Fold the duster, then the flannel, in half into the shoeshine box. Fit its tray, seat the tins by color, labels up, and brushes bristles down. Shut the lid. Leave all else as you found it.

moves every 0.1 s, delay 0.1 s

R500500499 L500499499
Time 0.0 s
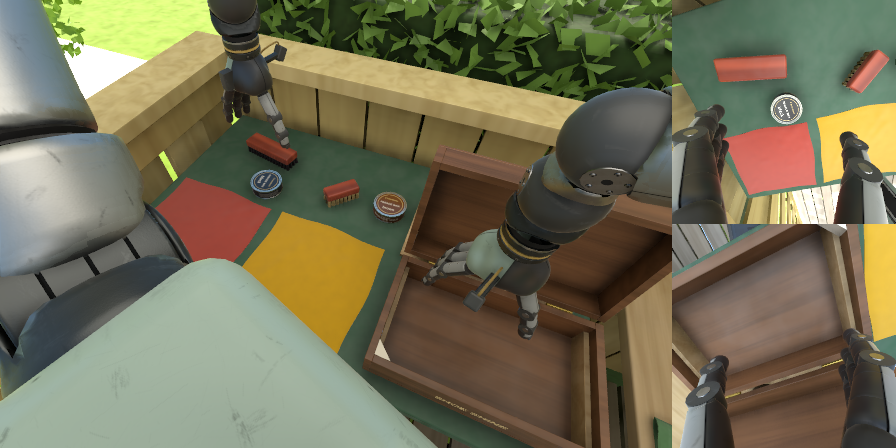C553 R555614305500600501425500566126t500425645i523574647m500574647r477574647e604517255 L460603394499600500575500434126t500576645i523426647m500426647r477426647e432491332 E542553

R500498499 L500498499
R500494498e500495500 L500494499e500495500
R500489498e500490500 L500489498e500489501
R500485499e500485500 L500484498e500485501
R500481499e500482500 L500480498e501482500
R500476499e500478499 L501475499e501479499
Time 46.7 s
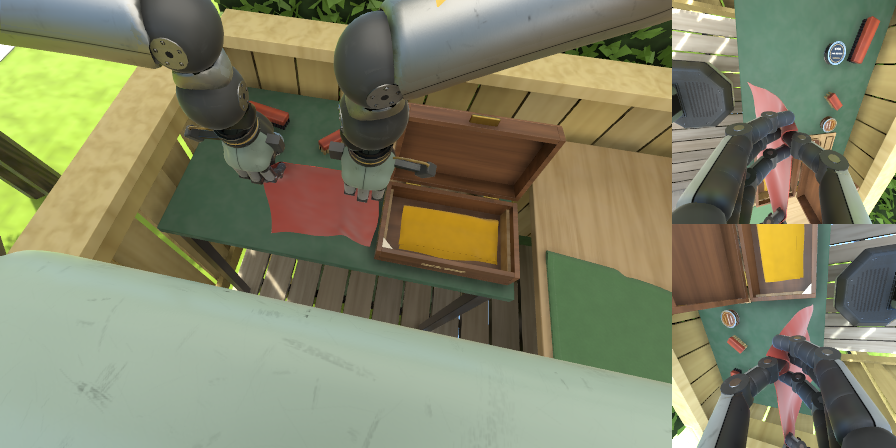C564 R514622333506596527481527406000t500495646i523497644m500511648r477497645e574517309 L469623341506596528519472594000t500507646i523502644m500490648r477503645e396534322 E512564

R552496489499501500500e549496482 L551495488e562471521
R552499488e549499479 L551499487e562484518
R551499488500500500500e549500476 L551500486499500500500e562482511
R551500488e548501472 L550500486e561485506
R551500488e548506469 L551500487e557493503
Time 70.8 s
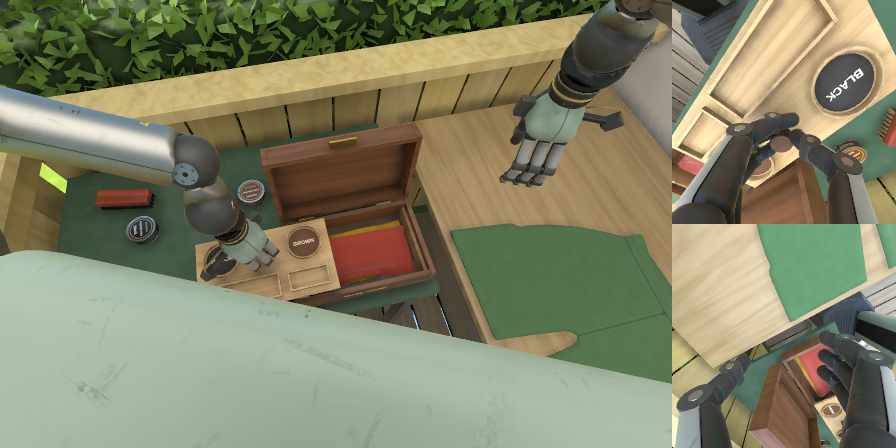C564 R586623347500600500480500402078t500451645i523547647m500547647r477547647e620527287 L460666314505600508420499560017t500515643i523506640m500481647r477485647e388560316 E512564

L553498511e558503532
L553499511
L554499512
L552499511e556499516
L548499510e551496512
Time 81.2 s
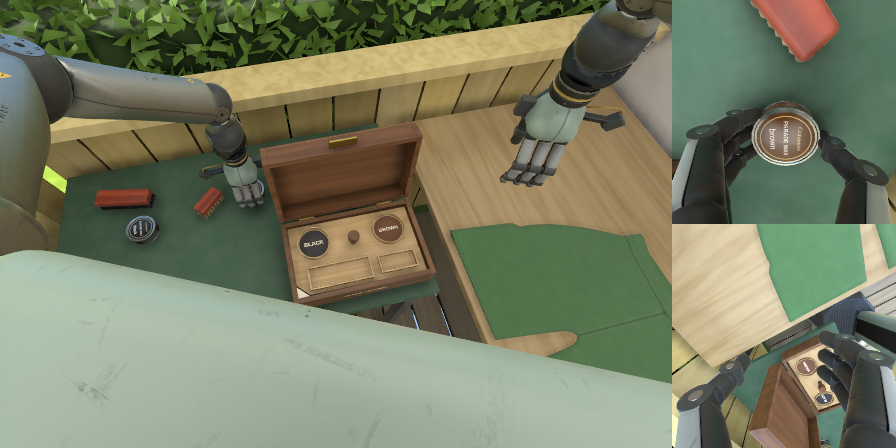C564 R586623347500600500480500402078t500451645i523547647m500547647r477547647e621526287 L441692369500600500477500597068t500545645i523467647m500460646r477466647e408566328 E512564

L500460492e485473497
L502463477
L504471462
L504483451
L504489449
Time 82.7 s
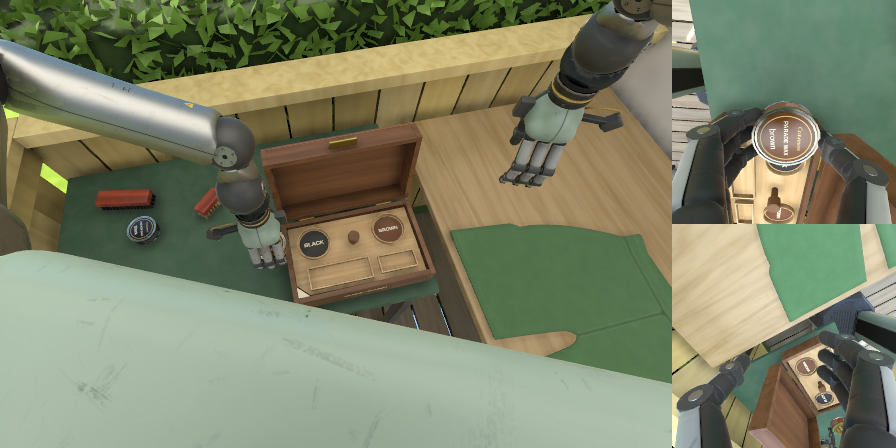C564 R586623348500600500480500402078t500451645i523547647m500547647r477547647e620527288 L466668320500600500477500597067t500545645i523467647m500460646r477467646e403558327 E512564

L551499513e551501518
L551499513
L551499513
L551499512
L551499512
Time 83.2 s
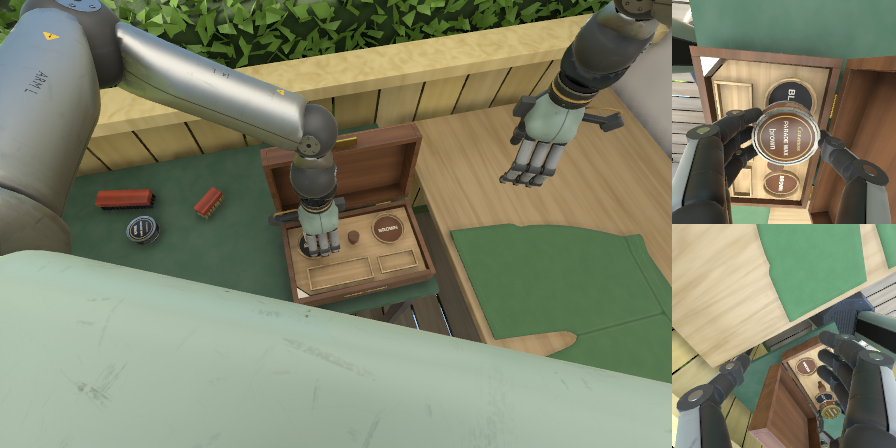C564 R586623347500600500480500402078t500451645i523547647m500547647r477547647e620527287 L494667328499600500477500597067t500545645i523467647m500460646r477467646e431560337 E512564

L551500513500500499500
L549502512
L545505511501500498500
L538511510501501496500
L531515508501501495500e524510494
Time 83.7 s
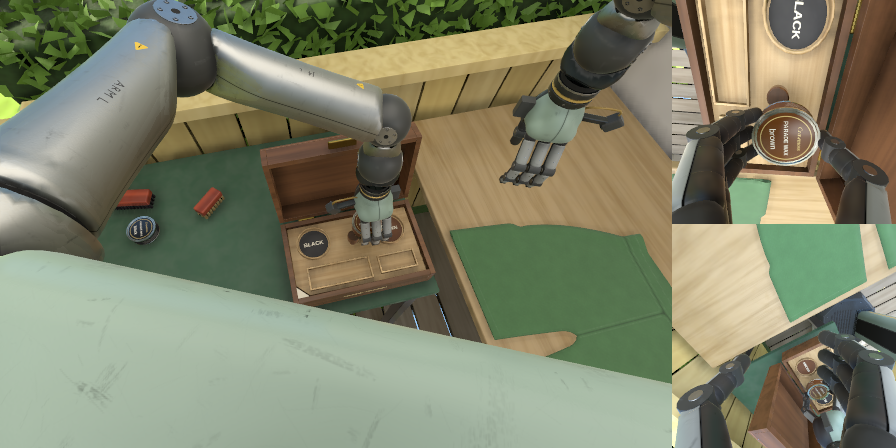C564 R586623347500600500480500402078t500451645i523547647m500547647r477547647e620527287 L520669335500600500477500597067t500545645i523467647m500460646r477467646e455563336 E512564

L522514506501501496500e517508495
L514511503501501497500e511507496
L506506501501500498500
hold
hold
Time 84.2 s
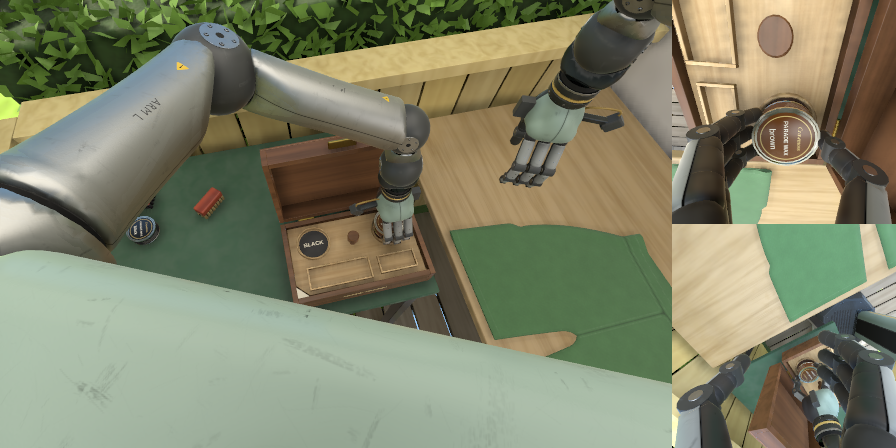C564 R586623347500600500480500402078t500451645i523547647m500547647r477547647e620527287 L532676338506600501478500598067t500545645i523467647m500460646r477467646e464567334 E512564

hold
hold
hold
L500502499501500499500
L500505499
L499506499
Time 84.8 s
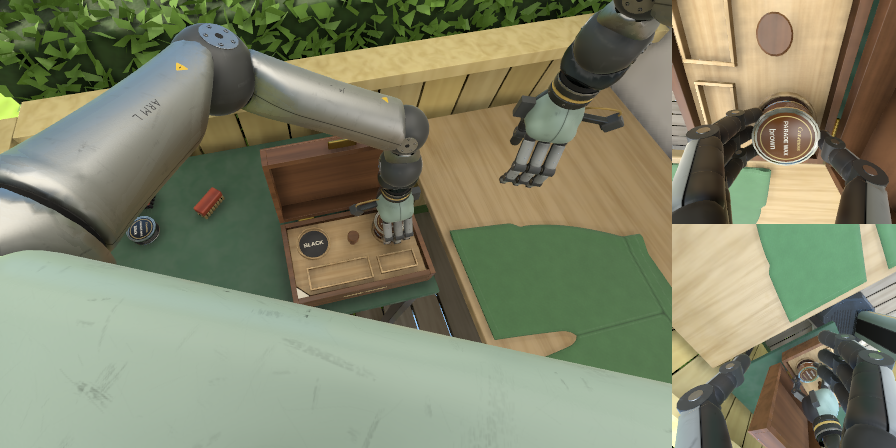C564 R586623347500600500480500402078t500451645i523547647m500547647r477547647e620527287 L532676338507600502478500598067t500545645i523467647m500460646r477467646e463567334 E512564

L498504499
L497503499
L497501499
L498501499500500501500
L499502499499500503500
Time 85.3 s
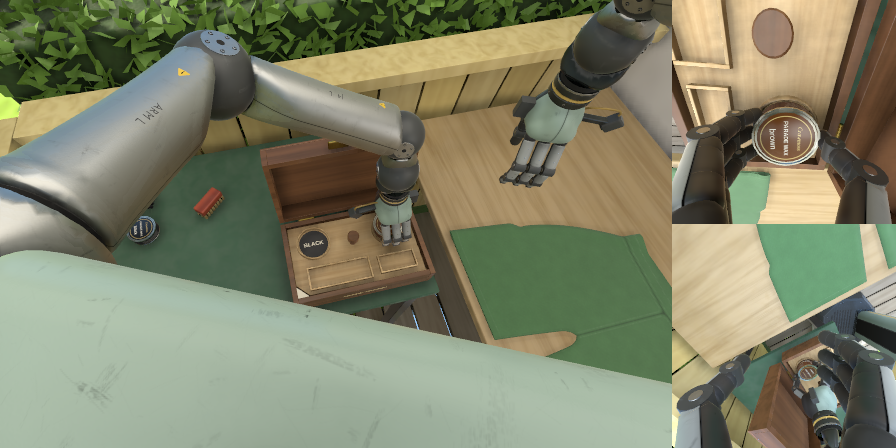C564 R586623347500600500480500402078t500451645i523547647m500547647r477547647e620527287 L531678338507600502478500598067t500545645i523467647m500460646r477467646e463569334 E512564

L501504499499500504500
L502504500499500505500
hold
hold
hold
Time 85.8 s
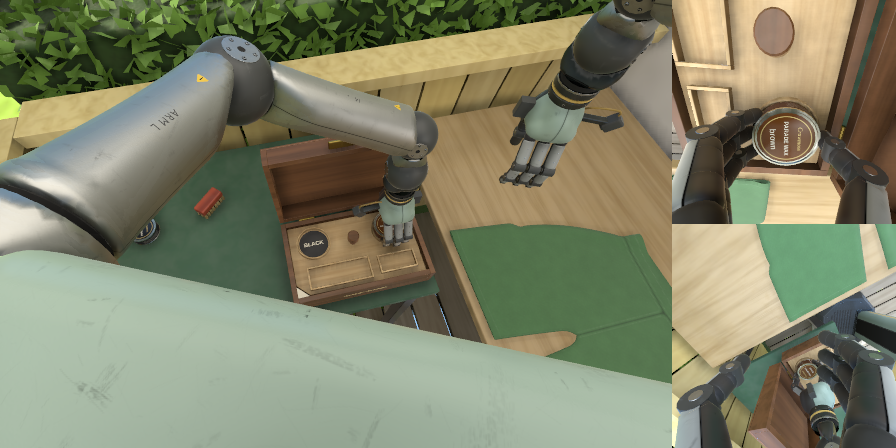C564 R586623347500600500480500402078t500451645i523547647m500547647r477547647e620527288 L532679339501600500478500598067t500545645i523468646m500460646r477467646e469570332 E512564

hold
L499499499500500500500
hold
hold
hold
hold
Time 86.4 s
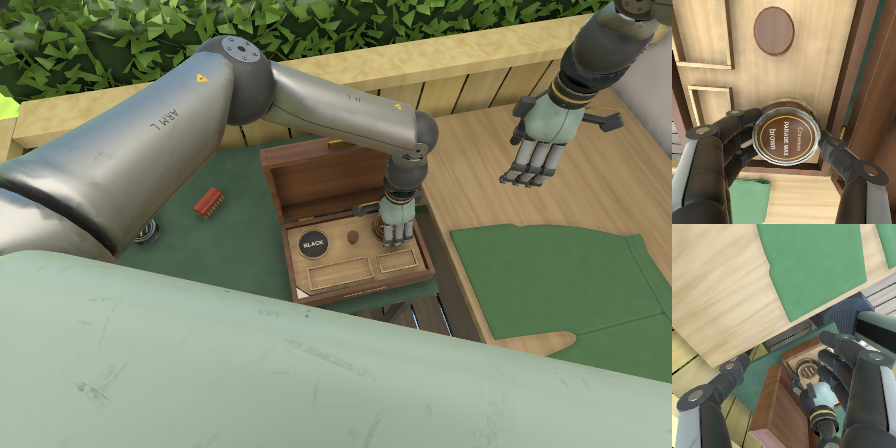C564 R586623347500600500480500402078t500451645i523547647m500547647r477547647e620527287 L532679338500600499478501598067t500545645i523468646m500460646r477467646e469569332 E512564

L499501500t500485499i500509499m500508500r500509499
L499502500501499500500t500496500i500502500m500502500r500502500
Lt500501500i500499500m500499500r500499500
L500501499501499500500
Lt500501500i500499500m500499500r500499500
L500501499501499499500i500498500m500499500r500499500
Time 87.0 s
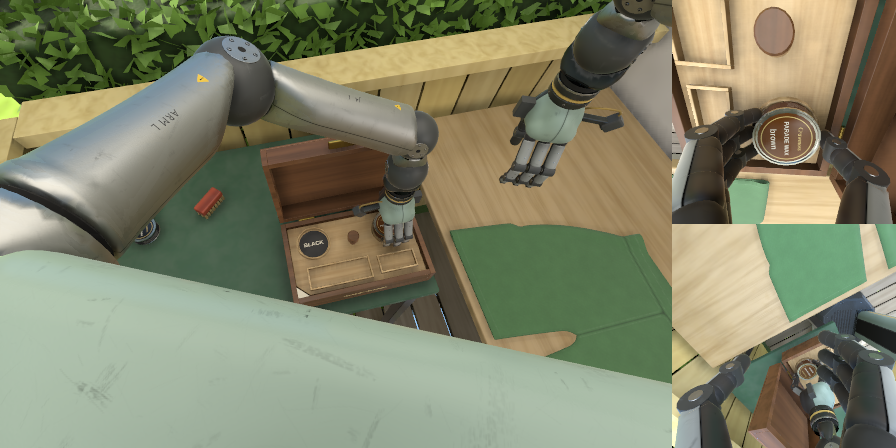C564 R586623347500600500480500402078t500451645i523547647m500547647r477547647e620527288 L532679339500600500477500597071t500547645i523467646m500459646r477466646e469570332 E512564

L499500499t500503500i500495500m500496500r500496500
L499499499t500507500i500487501m500493500r500488500
L499494498t500510500i500478500m500490500r500482500
L499487498t500511500i500478500m500489500r500483500
L496475496501501501500i500487500m500491500r500488500
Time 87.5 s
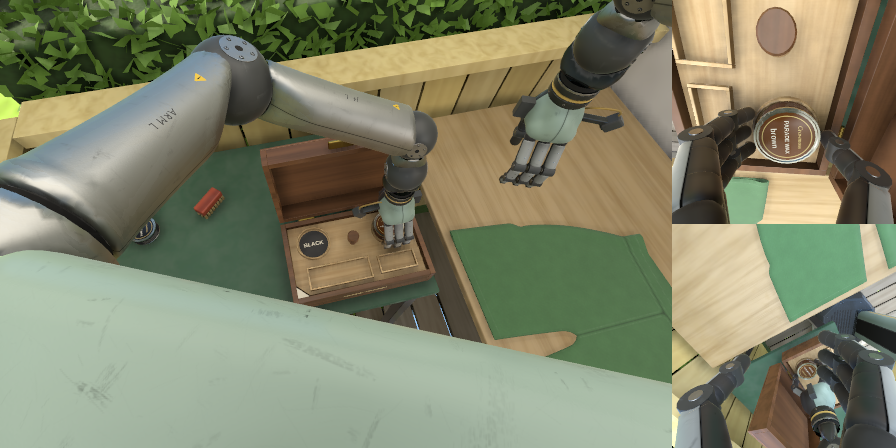C564 R586623347500600500480500402078t500451645i523547647m500547647r477547647e620527287 L532678338501600500476500597082t500553645i523456647m500453647r477456647e468569332 E512564

L490466493t500504500i500496500
L473473490500501500500t500501500
L456488488t500499500
L448496487t500498500
L447499486e454495504
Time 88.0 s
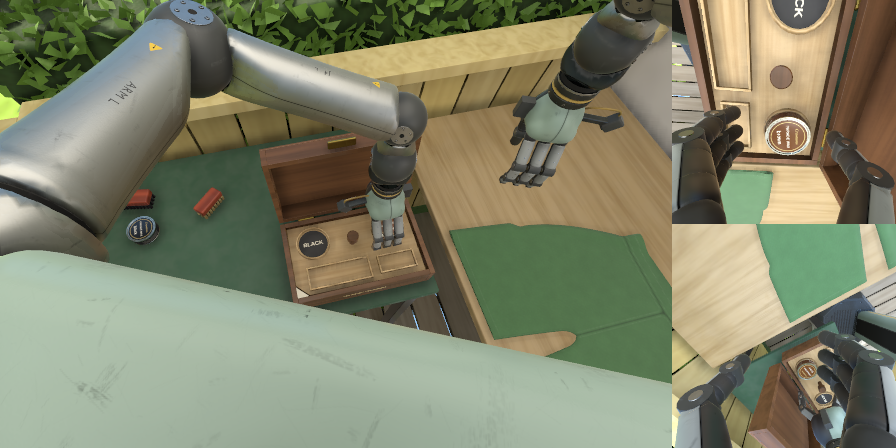C564 R586623347500600500480500402078t500451645i523547647m500547647r477547647e620527287 L521667335501600501478499597097t500559645i523444647m500444647r477444647e455562337 E512564

L446500485e454495501
L447500486e453496498
L448500486500500500500e452496495
L448500486
L447500486
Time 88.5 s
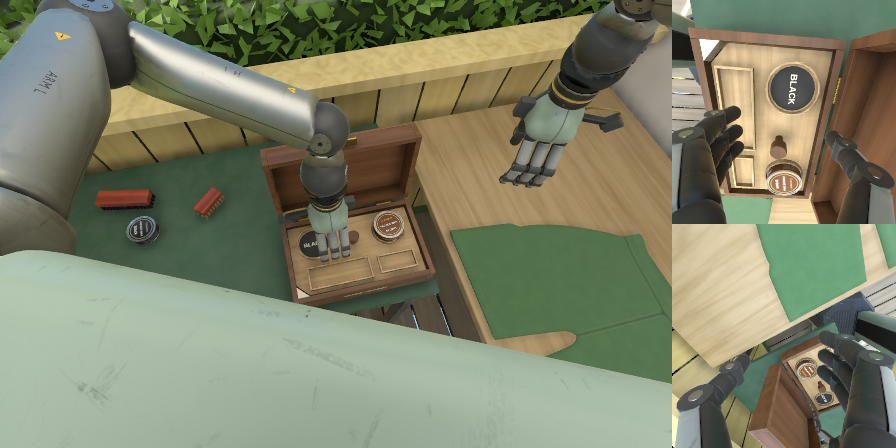C564 R586623347500600500480500402078t500451645i523547647m500547647r477547647e620527287 L493666327501600501478499597096t500558645i523444647m500444647r477444647e429559336 E512564

L447500486
L448500486
L447500487
L446501490e449492471
L447502495
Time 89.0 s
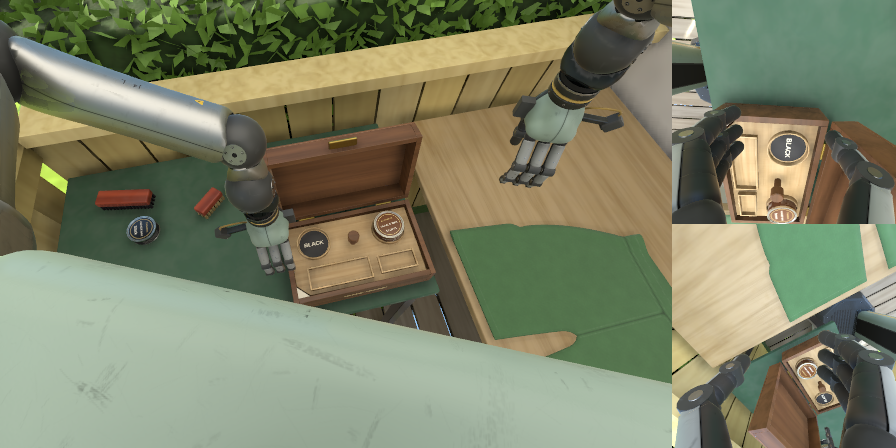C564 R586623347500600500480500402078t500451645i523547647m500547647r477547647e620527287 L464666319501600501478499597096t500558645i523444647m500444647r477444647e400558326 E512564

L446503500
L446505503
L448506509e462500457
L448507513501499501500
L448507516
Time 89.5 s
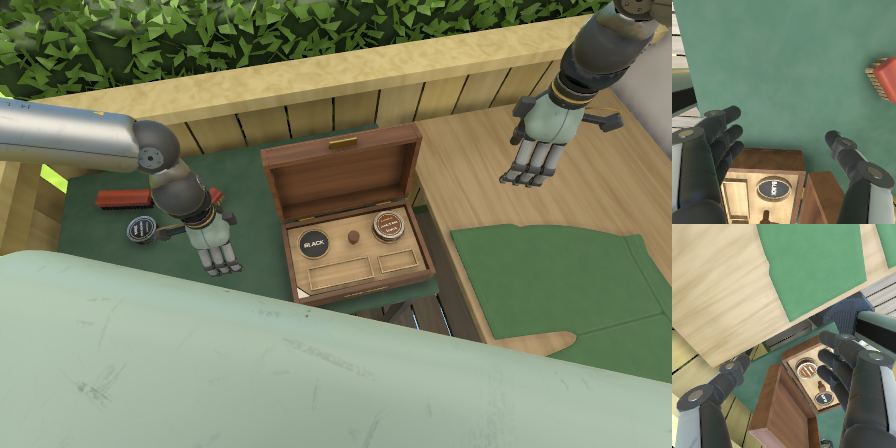C564 R586623347500600500480500402078t500451645i523547647m500547647r477547647e621527288 L436669320501600500478500597096t500558645i523444647m500444647r477444647e376555304 E512564

L449507517
L450507517
L450507516
L451507516
L450507517
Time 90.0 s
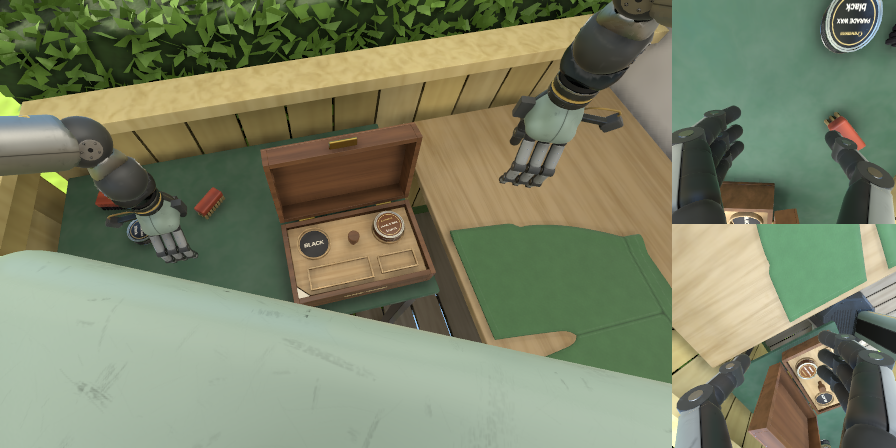C564 R586623348500600500480500402078t500451645i523547647m500547647r477547647e621527288 L411673328501600501477499597096t500558645i523444647m500444647r477444647e366554288 E512564

L450508517
L451508516
L454510515
L460512514
L471512509
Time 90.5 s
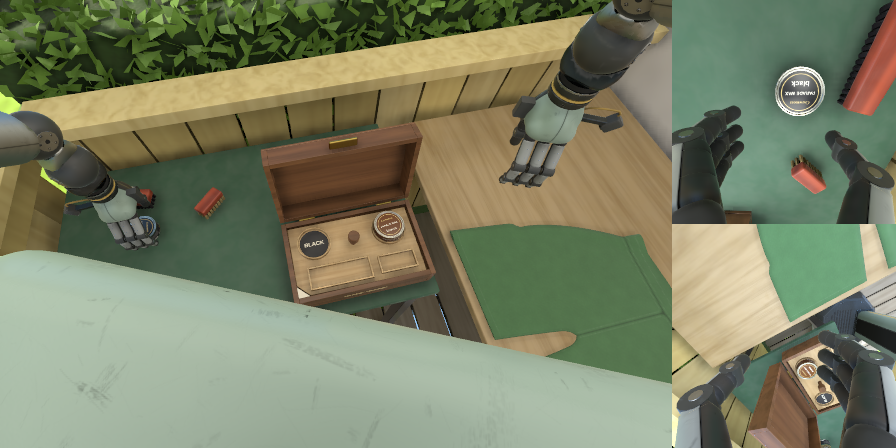C564 R586623348500600500480500402078t500451645i523547647m500547647r477547647e621527288 L381678338501600501477499597096t500558645i523444647m500444647r477444647e365554285 E512564

L482510505
L493505502
hold
hold
hold
